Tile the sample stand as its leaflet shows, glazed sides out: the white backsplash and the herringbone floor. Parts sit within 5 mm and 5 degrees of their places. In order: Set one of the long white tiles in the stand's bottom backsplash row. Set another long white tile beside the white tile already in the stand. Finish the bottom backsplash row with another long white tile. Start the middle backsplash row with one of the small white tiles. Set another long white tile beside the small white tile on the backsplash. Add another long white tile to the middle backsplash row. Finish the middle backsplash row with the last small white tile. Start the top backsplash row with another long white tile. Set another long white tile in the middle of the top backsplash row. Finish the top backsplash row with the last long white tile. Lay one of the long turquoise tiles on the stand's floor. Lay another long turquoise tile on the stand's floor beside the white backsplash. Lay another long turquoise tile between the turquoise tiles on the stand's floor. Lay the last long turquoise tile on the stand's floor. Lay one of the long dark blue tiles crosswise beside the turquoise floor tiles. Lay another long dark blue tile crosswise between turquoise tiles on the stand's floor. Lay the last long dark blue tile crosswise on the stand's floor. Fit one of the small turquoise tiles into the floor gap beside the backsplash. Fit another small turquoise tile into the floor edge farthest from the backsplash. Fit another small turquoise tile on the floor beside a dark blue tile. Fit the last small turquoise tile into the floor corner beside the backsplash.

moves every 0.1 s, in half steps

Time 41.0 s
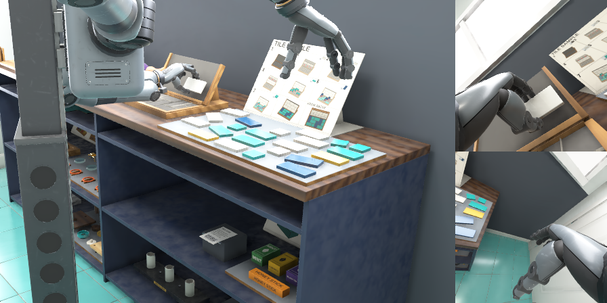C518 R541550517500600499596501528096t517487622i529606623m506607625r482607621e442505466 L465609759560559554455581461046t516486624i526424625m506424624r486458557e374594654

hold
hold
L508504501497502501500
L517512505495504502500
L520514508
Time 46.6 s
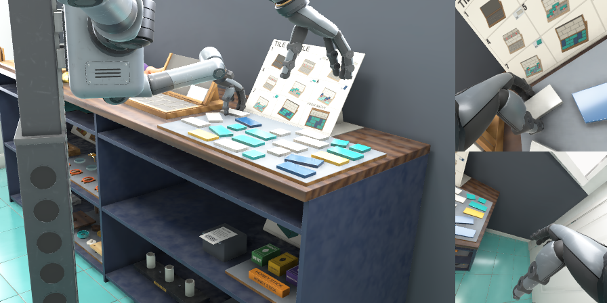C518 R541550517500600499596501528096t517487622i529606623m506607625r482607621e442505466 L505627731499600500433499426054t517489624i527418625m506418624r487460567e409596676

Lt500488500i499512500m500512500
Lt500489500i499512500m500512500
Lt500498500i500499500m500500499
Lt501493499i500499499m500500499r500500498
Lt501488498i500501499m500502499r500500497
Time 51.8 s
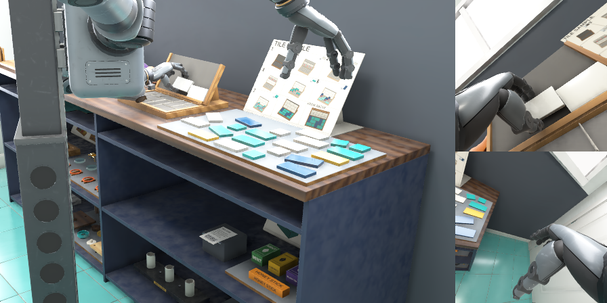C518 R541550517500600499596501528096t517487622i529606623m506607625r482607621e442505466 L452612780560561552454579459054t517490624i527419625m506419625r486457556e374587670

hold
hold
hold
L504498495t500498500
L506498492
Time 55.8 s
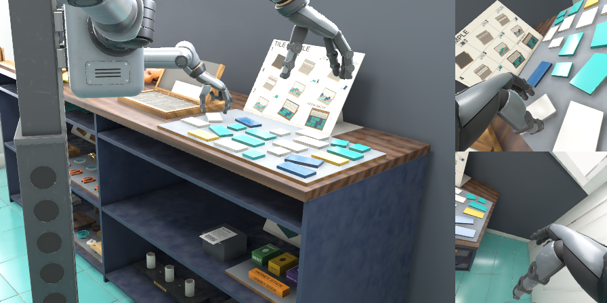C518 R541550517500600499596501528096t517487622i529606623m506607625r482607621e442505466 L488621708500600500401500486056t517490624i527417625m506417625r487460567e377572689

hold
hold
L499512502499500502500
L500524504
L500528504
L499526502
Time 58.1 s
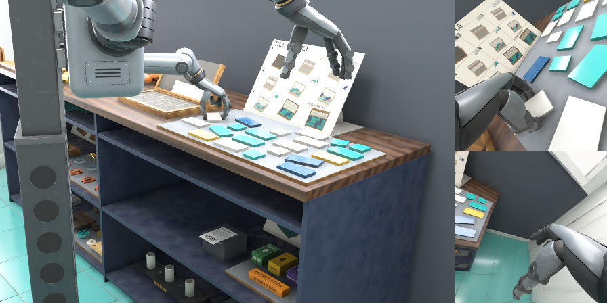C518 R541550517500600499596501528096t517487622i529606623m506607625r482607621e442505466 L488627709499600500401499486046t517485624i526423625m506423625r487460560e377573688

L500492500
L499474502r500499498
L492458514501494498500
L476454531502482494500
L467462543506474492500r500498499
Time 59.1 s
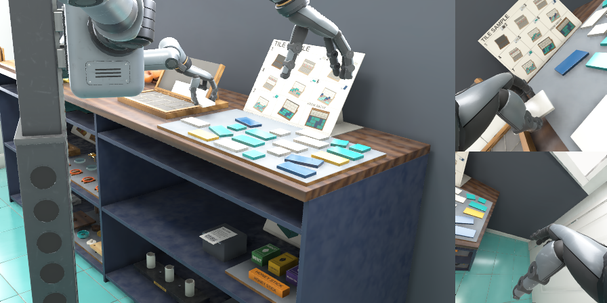C518 R541550517500600499596501528096t517487622i529606623m506607625r482607621e442505466 L479616723509599508411511455046t517485624i526423625m506423625r486457556e368577677

L468496541511468489500
L465496544513470488500
L463494548516472487500
L462494551516472487500
L458494556518472488500e506526455
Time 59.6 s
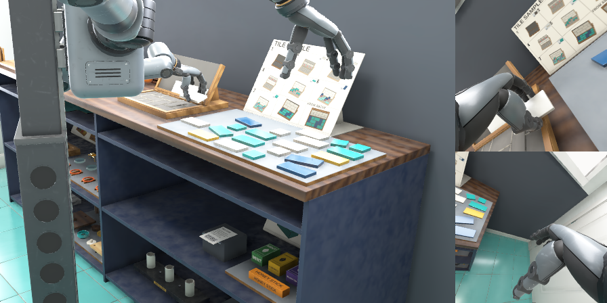C518 R541550517500600499596501528096t517487622i529606623m506607625r482607621e442505466 L469614737516595525432529433046t517485624i526423625m506423625r486457556e367586663

L453494561521474487500
L449492568522480483500
L446492573525484482500
L440490579527490483500
L439492581525498482500
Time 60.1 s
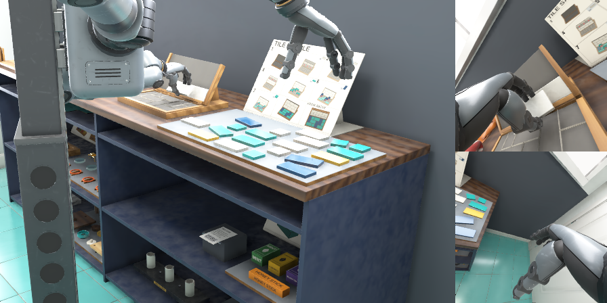C518 R541550517500600499596501528096t517487622i529606623m506607625r482607621e442505466 L457612754523586545450551430046t517485624i526423625m506423625r486457556e370592653

L440492579523506481500
L442492578522514479500
L444492574520520478500
L449492568517524479500
L453494567514526482500
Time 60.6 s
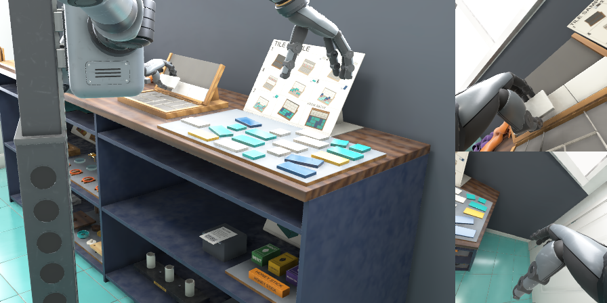C518 R541550517500600499596501528096t517487622i529606623m506607625r482607621e442505466 L440610778547568556454573450046t517485624i526423625m506423625r486457556e366585662

L458498571511524483500
L473500567507518488500
L492506551
L505510530501502498500
L505506513
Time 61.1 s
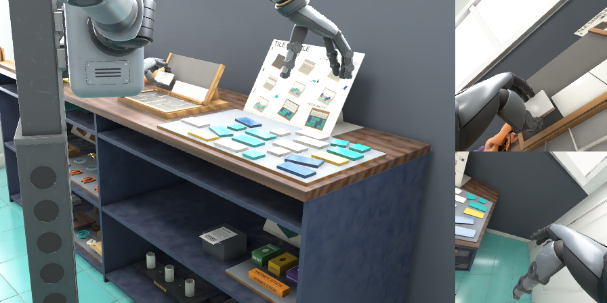C518 R541550517500600499596501528096t517487622i529606623m506607625r482607621e442505466 L435611793560560553455580460046t517485624i526423625m506423625r486457556e370576680

hold
hold
L500500500
hold
hold
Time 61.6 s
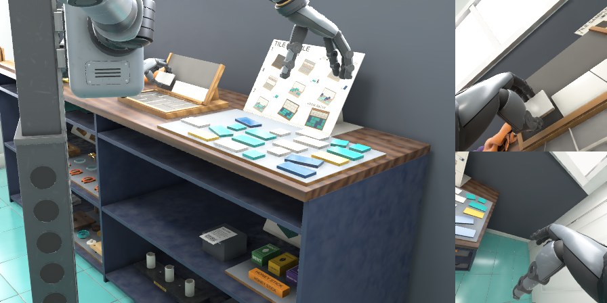C518 R541550517500600499596501528096t517487622i529606623m506607625r482607621e442505466 L435611793560560553455580460046t517485624i526423625m506423625r486457556e371577680

hold
hold
L507500503501498503500
L517502507502496505500
L520504510
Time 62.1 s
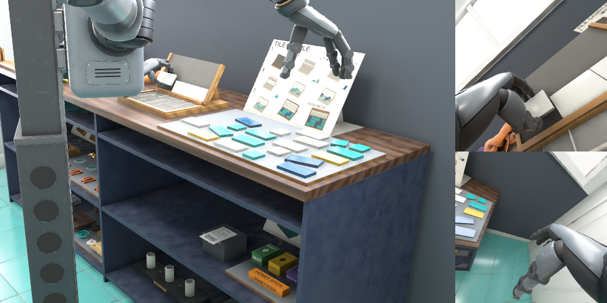C518 R541550517500600499596501528096t517487622i529606623m506607625r482607621e442505466 L438611794558561554454579460046t517485624i526423625m506423625r486457556e372577680

L515508511t501491499i500504499m500504499
Lt500497500i500501500m500501500
L502502501t500501500i500499500m500499500
L500500500t500501500i500498500
Lt500501500i500498500m500498500
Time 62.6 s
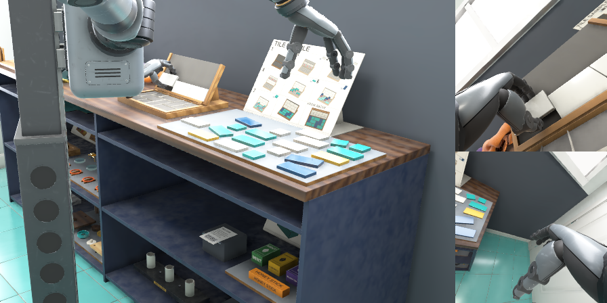C518 R541550517500600499596501528096t517487622i529606623m506607625r482607621e442505466 L439612796558561554454579460049t517488624i526422625m506422625r486457556e374578682

Lt500502500i500497500m500497500
Lt500503500i500497500m500496500
Li500496500
Lm500499500
hold
Li500498500
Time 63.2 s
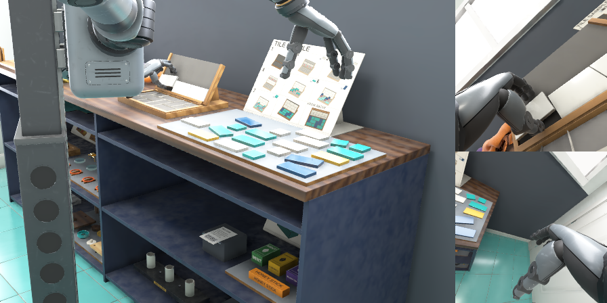C518 R541550517500600499596501528096t517487622i529606623m506607625r482607621e442505466 L439612796558561554454579460057t517492624i527418625m506418625r486457556e374578682

hold
Lt500498500i500499500
Lt500497500i500501500m500502500r500503510
L497500503t500493500i500504500m500504499r500503509
L491498507t500489500i500506500m500505499r500501503
L488496508t500498500i500500499m500498500r500500503
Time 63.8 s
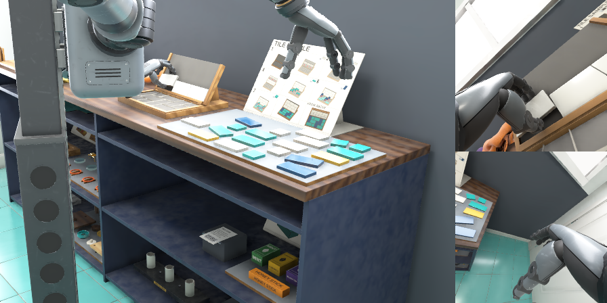C518 R541550517500600499596501528096t517487622i529606623m506607625r482607621e442505466 L438612796558561554454579460048t518487624i526421625m506423624r487460563e374578682

L488496508t499500500i500498500
L488496504
L486494497
L481484484
L482478469499500502500i500499500m500499500
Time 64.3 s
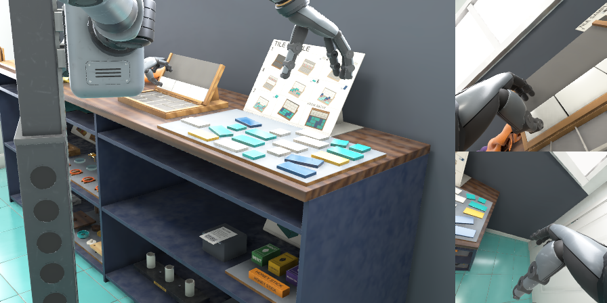C518 R541550517500600499596501528096t517487622i529606623m506607625r482607621e442505466 L434610795557561554454579460053t517488624i527419625m506419625r487460566e371576681

L507480445496500505500
L536488424493500508500
L554496416489500511500
L565502416485500515500
L568504418484502519500
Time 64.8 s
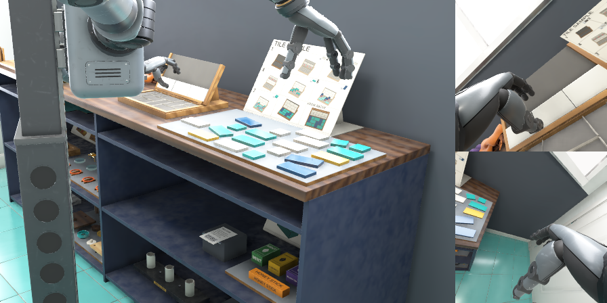C518 R541550517500600499596501528096t517487622i529606623m506607625r482607621e442505466 L446608774550572548446569452054t517488624i527418625m506418625r487460567e361577668

L567504420484502519500
L567506420482502518500
L568506418482500518500
L568506418482500518500e497484518
L570504418482502518500
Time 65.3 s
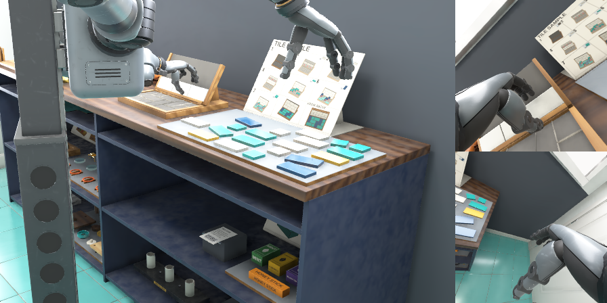C518 R541550517500600499596501528096t517487622i529606623m506607625r482607621e442505466 L464610751536587535435550442054t517488624i527418625m506418625r487460567e359574668

L569506420484502519500
L571506421482500518500
L570506423482500518500
L572506424481502520500
L574506424481502520500
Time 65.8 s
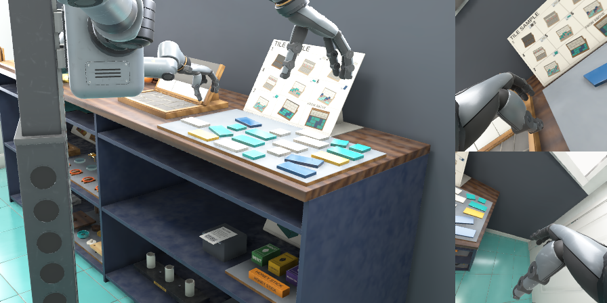C518 R541550517500600499596501528096t517487622i529606623m506607625r482607621e442505466 L483612729520596519428527436054t517488624i527418625m506418625r487460567e367573680

L573506426484500519500
L575504427484500519500e582508553
L580504427482500518500
L579506429482500517500
L579506429485502515500
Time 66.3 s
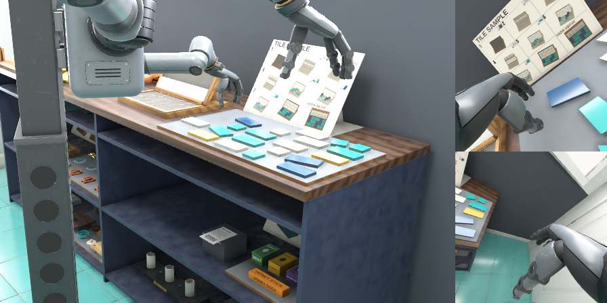C518 R541550517500600499596501528096t517487622i529606623m506607625r482607621e442505466 L503614709503600504426505433054t517488624i527418625m506418625r487460567e390577693

L579506429489502511500
L577506428493500506500
L576506425
L577504428
L577506428
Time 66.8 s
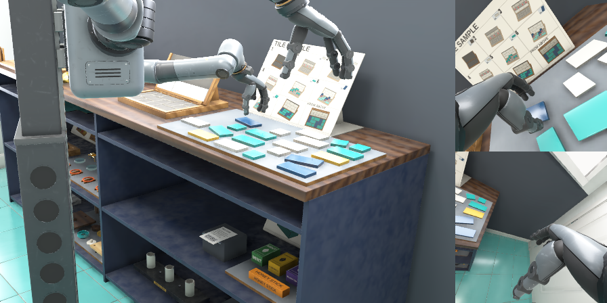C518 R541550517500600499596501528096t517487622i529606623m506607625r482607621e442505466 L524616689498600500425499433054t517488624i527418625m506418625r487460567e417584691

L575506427
L575510427e582508469
L571514432e576504468
L550520451
L528524473
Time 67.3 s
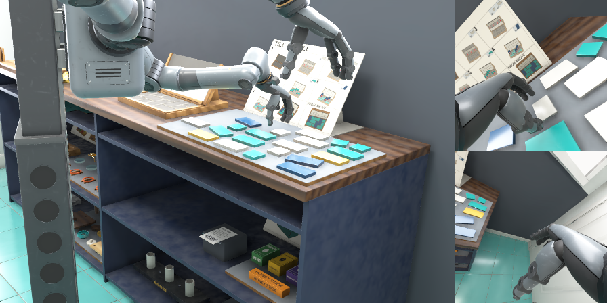C518 R541551517500600499596501528096t517487622i529606623m506607625r482607621e442505466 L542620672498600500425499433054t517488624i527418625m506418625r487460567e437586683

L511518489
L501508498
L499502502
hold
hold
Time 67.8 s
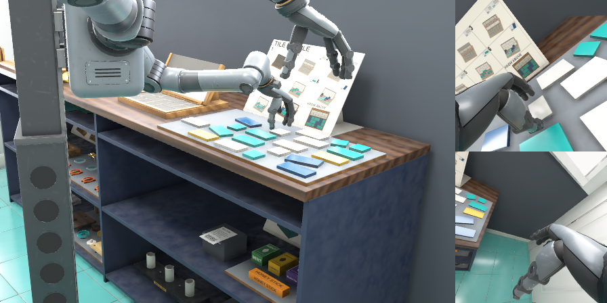C518 R541550517500600499596501528096t517487622i529606623m506607625r482607621e442505466 L542622672499600500425499433054t517488624i527418625m506418625r487460567e438587681

hold
hold
L499512502500502500500
L499522502
L497526501
L500524500
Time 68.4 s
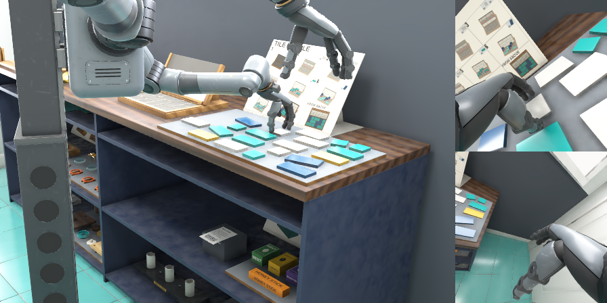C518 R541550517500600499596501528096t517487622i529606623m506607625r482607621e442505466 L542626672499600500425499434054t517488624i527418625m506418625r487460567e437588681

L500514500
hold
hold
L500504500t500498500i500503500m500503500
Lt500492500i499508500m500508500
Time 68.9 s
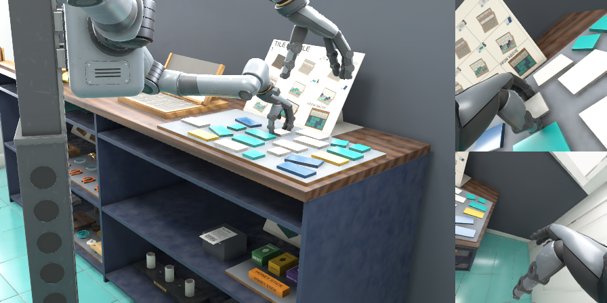C518 R541550517500600499596501528096t517487622i529606623m506607625r482607621e442505466 L542627672499600500425500434052t517488624i527418625m506419624r487460567e437588681

Lt500488500i499512500m500512500
Lt500488500i499512500m500511500
Lt501497499i500499499m500500499
Lt501492498i500500499m500501498r500500498
Lt502488498i500501499m500502498r500500497
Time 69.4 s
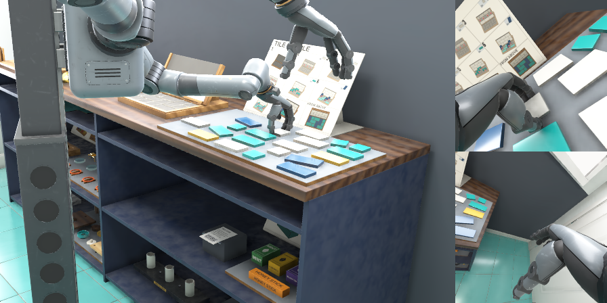C518 R541550517500600499596501528096t517487622i529606623m506607625r482607621e442505466 L542627672499600500425499434046t516485624i526422625m506422624r487460565e437588681

Li500503500m500504499r500500497
Lt501489499i500505500m500506500r500500497
Lr500500497
hold
Lm500506499r500500497
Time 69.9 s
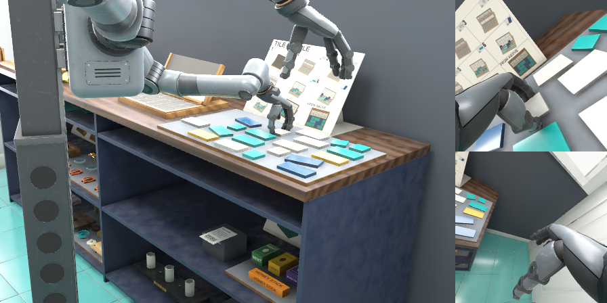C518 R541550517500600499596501528096t517487622i529606623m506607625r482607621e442505466 L542627672499600500425500434046t517485624i526422625m506423625r487460561e437588681

L500494500
L497474501
L487454516501504498500r500499498
L467446538505510493500
L449454555508514486500e426482550
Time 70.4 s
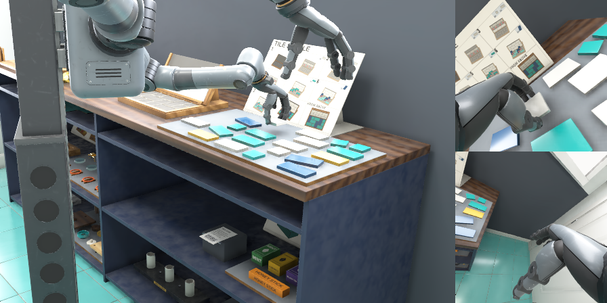C518 R541551517499600499596501528096t517487622i529606623m506607625r482607621e442505466 L538618677503600503422504438046t517485624i526422625m506423625r487459558e433587684

L441468565512518481500r500499499e402476550
L436478571515520478500e385472544
L436480573517518475500e376466534
L434482572515516474500
L431482573515514474500
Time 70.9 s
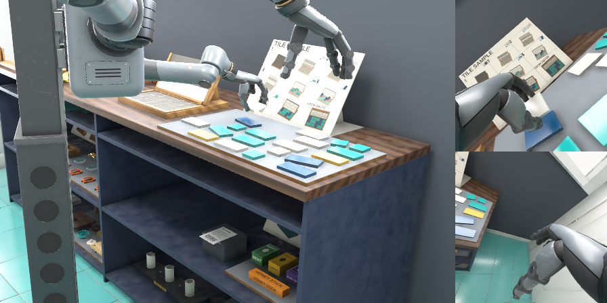C518 R541550517500600499596501528096t517487622i529606623m506607625r482607621e442505466 L521612697526595514416530454046t517485624i526422625m506423625r487458557e402578695

L430482577516510472500
L432482576514506471500
L431484578514502471500
L431484578514498471500
L431486578514494471500
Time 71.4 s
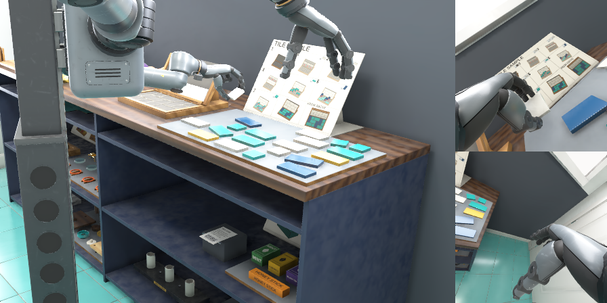C518 R541550517500600499596501528096t517487622i529606623m506607625r482607621e442505466 L503606718551582525426557464046t517485624i526422625m506423625r487458557e375576684

L431486580514492471500
L431488580516488472500
L431488578515484474500
L433490574515480474500
L437490569515478474500
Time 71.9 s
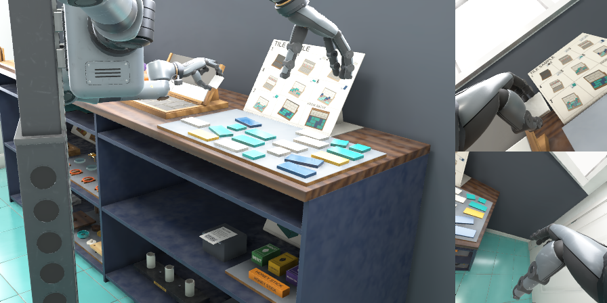C518 R541550517500600499596501528096t517487622i529606623m506607625r482607621e442505466 L485601739565563543448578466046t517485624i526422625m506423625r487458557e373592657

L442492569514478477500
L446494573513480484500
L464498567509486489500
L490506552
L504508532501496498500
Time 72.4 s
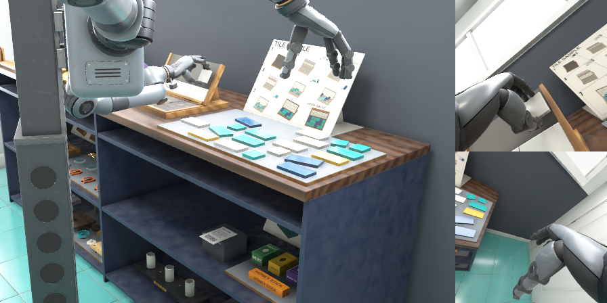C518 R541550517500600499596501528096t517487622i529606623m506607625r482607621e442505466 L476600756566551556461586467046t517485624i526422625m506423625r487458557e386600650

L505504515
L503502503
hold
hold
hold
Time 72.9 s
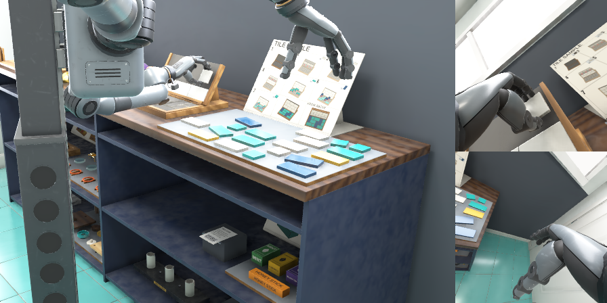C518 R541550517500600499596501528096t517487622i529606623m506607625r482607621e442505466 L477601757565551556462586467046t517485624i526422625m506423625r487458557e388601651

hold
hold
L508502501501498503500
L515506506503498503500
L516510509
L514510508t500492499i500504499m500505498r500499500
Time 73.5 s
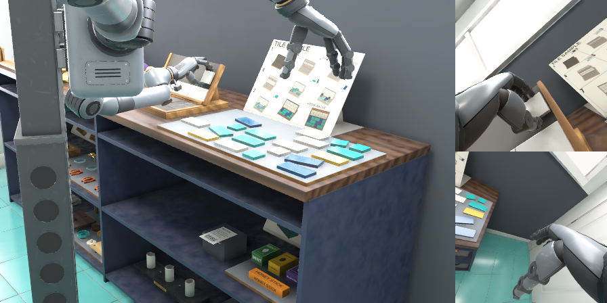C518 R541550517500600499596501528096t517487622i529606623m506607625r482607621e442505466 L479602758564551558461586467046t517485624i526422625m506423625r487458557e391602651

L508506506t500497500i500501500m500502500
Lt500501500i500499500m500499500r500501500
Lt500501500i500498500m500498500r500501500
Lt500501500i500498500m500498500
Lt500502500i500497500m500497500
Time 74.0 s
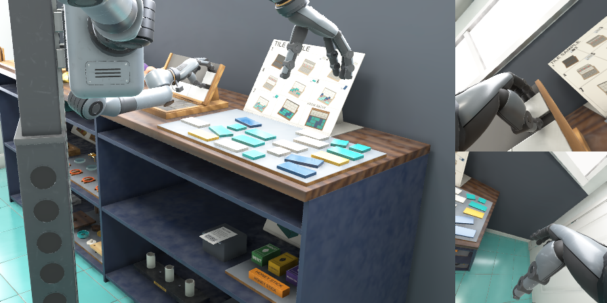C518 R541550517500600499596501528096t517487622i529606623m506607625r482607621e442505466 L480603759564551558461586467049t516487624i526421625m506421625r487458557e392602652

Lt500502500i500496500m500497500
Lt501502500
Li500499500
Lt501502500
hold
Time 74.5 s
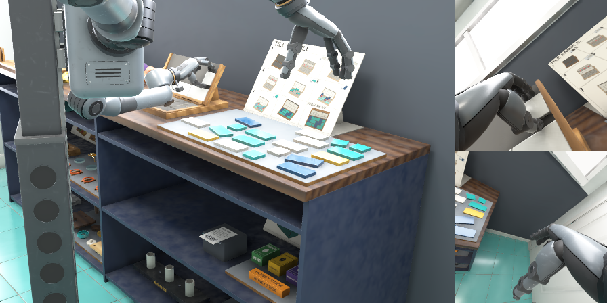C518 R541550517500600499596501528096t517487622i529606623m506607625r482607621e442505466 L480603759564551558461586467054t517488624i527418625m506418625r487458557e392602652

Lt500502500
Lt500503500
L501500498
L502500494
L504500491
L505498487
L505498487
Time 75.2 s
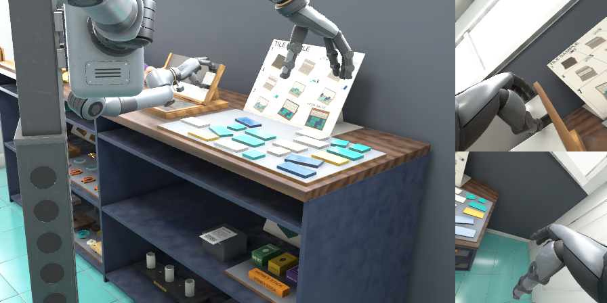C518 R541550517500600499596501528096t517487622i529606623m506607625r482607621e442505466 L481602757564551558461586468055t516489624i527418625m506418625r487458557e392602651

L501496487
L495494485
L487488479
L484482472499500502500i500499500m500498500r500500502
L509486452497504503500t500499500r500501505
